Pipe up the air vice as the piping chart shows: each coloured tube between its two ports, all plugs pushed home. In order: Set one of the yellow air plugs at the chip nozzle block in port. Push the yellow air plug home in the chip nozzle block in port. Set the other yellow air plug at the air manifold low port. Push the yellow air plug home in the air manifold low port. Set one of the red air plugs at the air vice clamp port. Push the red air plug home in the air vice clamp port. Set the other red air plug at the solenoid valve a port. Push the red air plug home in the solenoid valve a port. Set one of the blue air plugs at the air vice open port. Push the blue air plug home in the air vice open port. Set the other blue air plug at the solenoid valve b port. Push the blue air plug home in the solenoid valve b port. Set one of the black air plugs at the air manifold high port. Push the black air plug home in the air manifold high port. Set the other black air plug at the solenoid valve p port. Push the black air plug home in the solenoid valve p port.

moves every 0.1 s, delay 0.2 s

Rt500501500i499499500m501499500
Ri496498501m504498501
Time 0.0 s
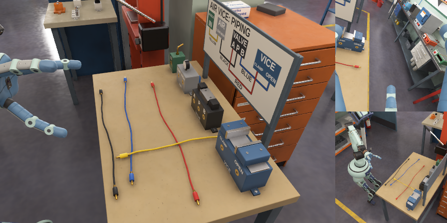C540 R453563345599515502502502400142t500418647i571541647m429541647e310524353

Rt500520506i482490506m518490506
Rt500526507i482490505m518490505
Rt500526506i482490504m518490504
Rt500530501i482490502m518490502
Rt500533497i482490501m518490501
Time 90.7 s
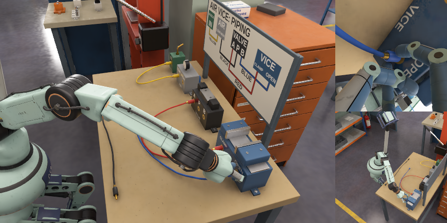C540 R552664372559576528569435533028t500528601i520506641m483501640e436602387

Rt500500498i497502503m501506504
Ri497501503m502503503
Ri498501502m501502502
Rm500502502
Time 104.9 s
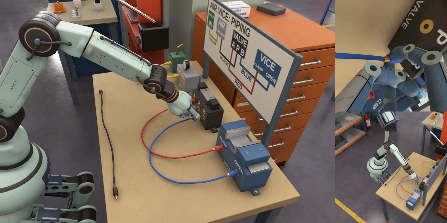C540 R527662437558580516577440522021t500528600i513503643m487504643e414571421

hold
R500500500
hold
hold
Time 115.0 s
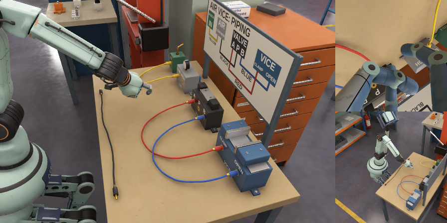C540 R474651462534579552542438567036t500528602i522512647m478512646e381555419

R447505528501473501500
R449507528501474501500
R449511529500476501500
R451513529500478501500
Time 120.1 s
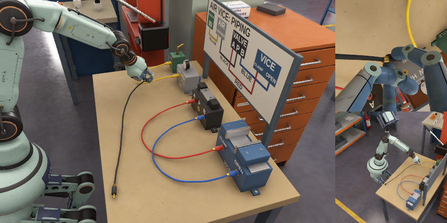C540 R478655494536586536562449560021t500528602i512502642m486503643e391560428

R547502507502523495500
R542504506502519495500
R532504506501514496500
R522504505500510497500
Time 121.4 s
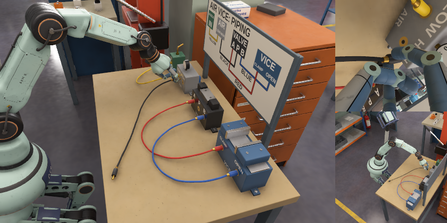C540 R508656498557581516577441523021t500528602i512502642m486503643e407572441

R501515508501502498500
R503512507500502498500
R504508505
R503503503
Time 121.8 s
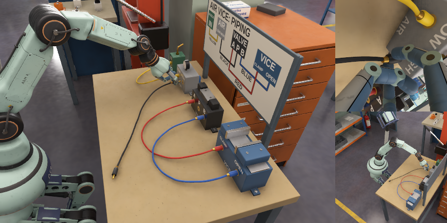C540 R508662501559579516576439520020t500528602i512502642m486503643e409574443

hold
R500500500
hold
hold
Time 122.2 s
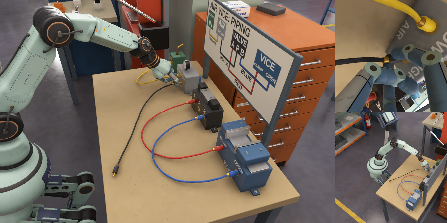C540 R509664503560578515576438520021t500528602i512502642m486503643e411576445

R501500500501501499500
R502500500
R504500501
R505499502
R507499502
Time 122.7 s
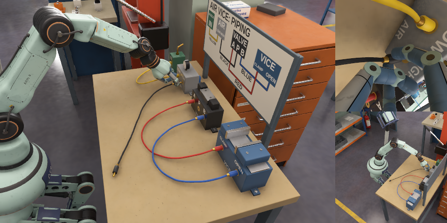C540 R510664503561578515576437519020t500528602i512502642m486503643e411576445

R508499502
R508500502
R508500502
hold
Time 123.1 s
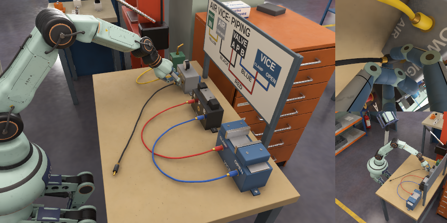C540 R512664503561578515576437518020t500528602i511500641m486501642e412578446

hold
R500501500
R498501500
hold
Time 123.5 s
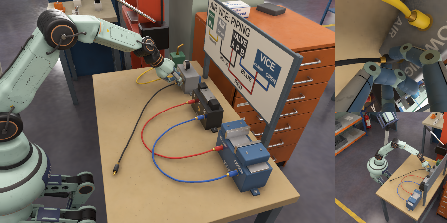C540 R513664504561578515576437518020t500528602i511498640m485499642e413578446

R500501500
R500501500
hold
hold
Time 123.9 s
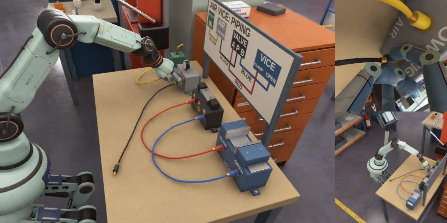C540 R513664504561578515576437518020t500528602i511499641m486500642e413578446

Rt500500498i505504500m497503498
Rt500500499i507504499m493504499
Ri507504499
Rt500500501i507504498m493504498
Rt500500501i509508503m493507502
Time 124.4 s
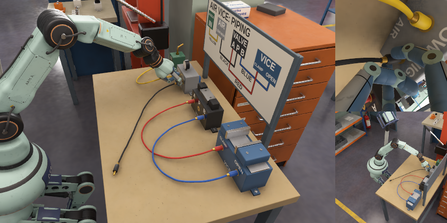C540 R513664504561578515576437518022t500528601i513501641m484501641e413578446

Rt500500501i505508505m497507504
Rt500500499i500505504m503504504
Rt500499498i498502503m504502503
Ri498501502m502501502
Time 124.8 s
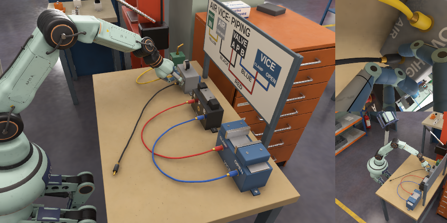C540 R513664504561578515576437518037t500528602i523509642m476509642e413578446

Rm500501502
Ri500501501
Rt500501501
R499500500
R495501498t500501501
R491501497t500500501
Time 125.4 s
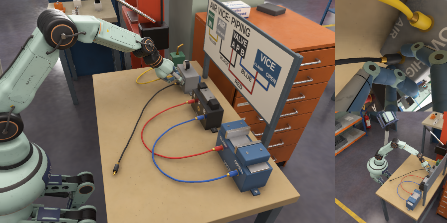C540 R513664504561578515576437518035t500527600i522512646m478512646e413578446

R489501496t500500501
R490501497
R494501498
hold
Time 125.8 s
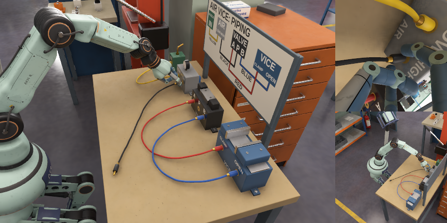C540 R510665502561578515575437519036t500528602i522512646m478512646e411576445

hold
hold
Ri493496501m508496500
Ri487493495m514493495
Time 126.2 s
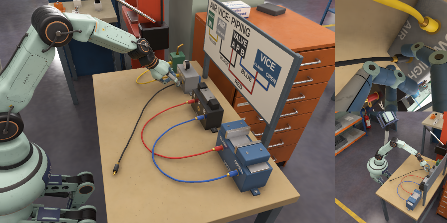C540 R508665502561578515576437519036t500528602i522512646m478512646e410575445

Ri486492494m514492494
Ri486492493m514492493
Ri488493494m513493493
Ri488495494m515494492
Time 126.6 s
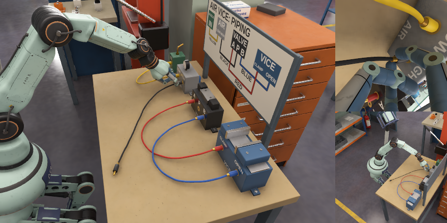C540 R508665502561578515576437518021t500528602i512507644m488506644e410575445

Rm516495490
Rt500500499
Rt500499498m515497491
Ri488498494
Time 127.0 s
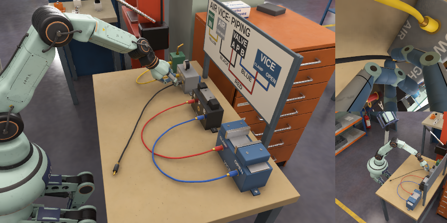C540 R508665502561578515576437518017t500528602i510502643m491503643e410575445

hold
hold
R503499502
R507497503
R511497504
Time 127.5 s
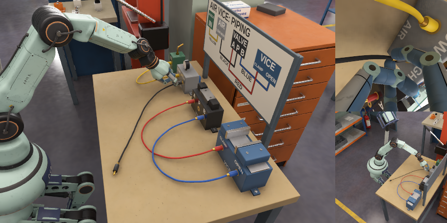C540 R508665502561578515576437518016t500527600i511502643m491503642e410575445

R513498504
R514498505t500501502i489505497m515504494
R515498505t500500499i490508499m514507496
R514500504i488507498m515507495
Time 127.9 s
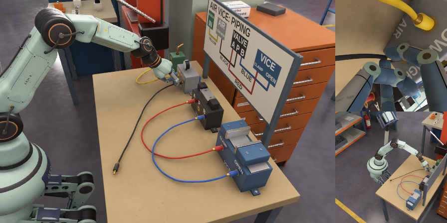C540 R511664503560578515576438519018t500527600i510493639m490494639e412577446

R512499504
hold
R508500503
R501501501
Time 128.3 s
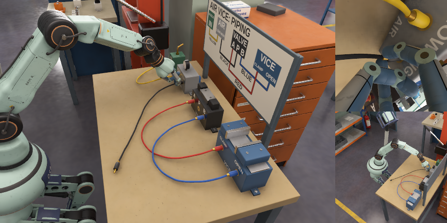C540 R513664504560579515576438519022t500527599i510489637m490490637e413579447

R494502499
R490503498
R490503498
R493502499t500501502i488502495
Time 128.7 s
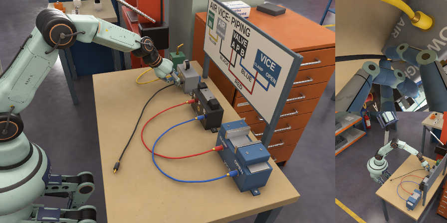C540 R512664503561578515576437518016t500527599i510496641m490496640e412577446

Rt500501500i487497493m516497490
Rt500500499i487495492m516495489
Rt500500499
Ri505503499m497503499
Rt500500501i507504499m493504499
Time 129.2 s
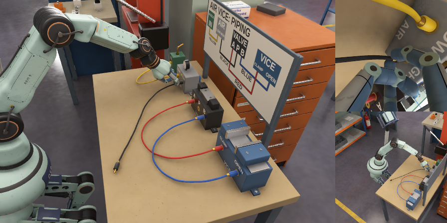C540 R510665503561578515576437518016t500528600i510502643m490503643e411576445

Rt500500501i507504499m493504499
Rt500500502i507504499m493504499
R500500499i509507502m490507502
Rt500500502i506506504m493505504
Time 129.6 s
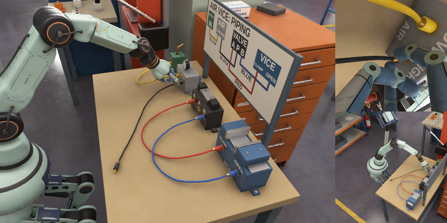C540 R509665503561578515576437518024t500528600i515505642m486506641e410576445

Ri502504504m497503504
Rt500500498i500502503m500501503
Ri499500502
hold
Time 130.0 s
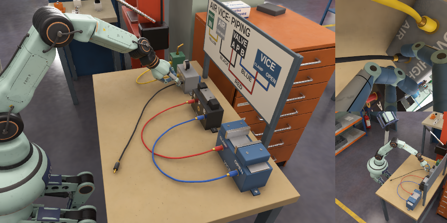C540 R509665502561578515576437518036t500528602i522512644m477512644e410576445

Rm501500501
hold
Rt500500501
R499499499t500500502
R496491495500501500500
R491483488500503500500t500500502
R483480476500510500500
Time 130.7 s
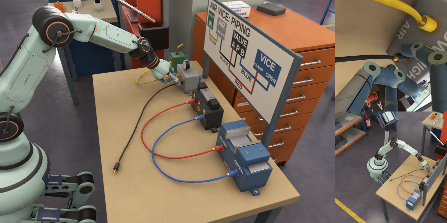C540 R509664502561578515576437518035t500528601i521512647m479512647e410576445

R478481465500517500500
R475484457499522500500
R474487452499525501500
R474490452499526501500
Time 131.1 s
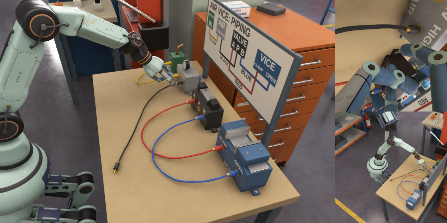C540 R501656489563578504578437504035t500528603i521512647m479512647e403568439

R475492452499527501500
R477495454499527501500
R478496453499528501500
R479497454500528500500
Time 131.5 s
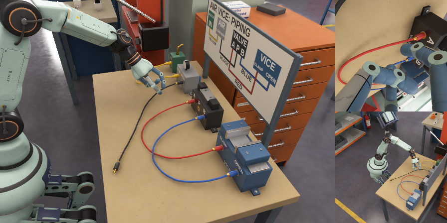C540 R490652468559578480574438475035t500528603i521512647m479512647e394562433

R479499455500528500500
R480500455499527501500
R481501454499527501500
R481502454500527501500
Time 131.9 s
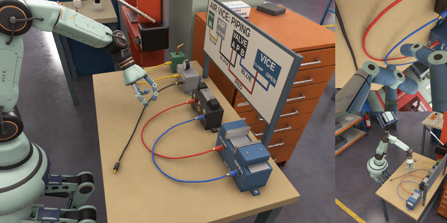C540 R480651447546579459558438447035t500528603i521512647m479512647e390559428

R481503453500527501500
R480505451499528501500
R481507451500527501500
R480510449500527500500
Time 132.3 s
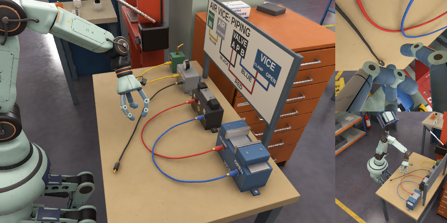C540 R471652426526579445533439428035t500528603i521512647m479512647e389558425

R480513448500526500500
R483517453500523501500
R486520461499519501500
R491520474499514500500
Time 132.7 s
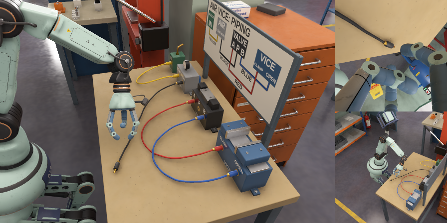C540 R462657404503580440503440420035t500528603i521512647m479512647e390558422

R496517485500509500500
R498510493500505500500
hold
hold
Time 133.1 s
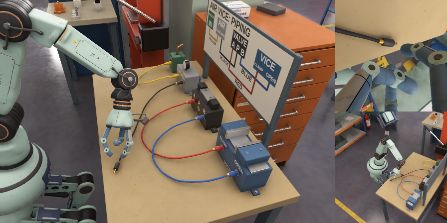C540 R458665394491580440489440421035t500528603i521512647m479512647e396561421

hold
R500508498
R500515495500499500500
R500519494
R499519496
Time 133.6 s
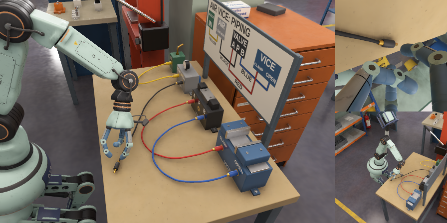C540 R458666393490580440488440421035t500528603i521512647m479512647e398561421

R499516498
R500511500
hold
R500502500
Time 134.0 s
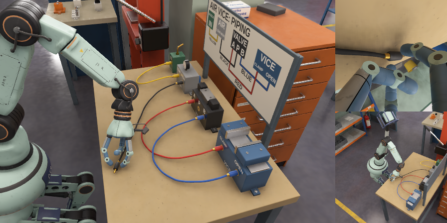C540 R458674391491580440488439421035t500528603i521512647m479512647e402564421

hold
hold
Rm508495500
Ri491495500m514492495
Ri486492495m515491493
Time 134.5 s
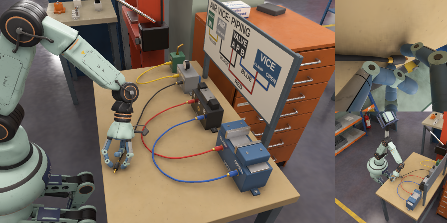C540 R458676391491580440488440421035t500528603i521512647m479512647e403564422

Ri486492494m513492493
Ri485490492m509495495
Ri485491491
R500501500
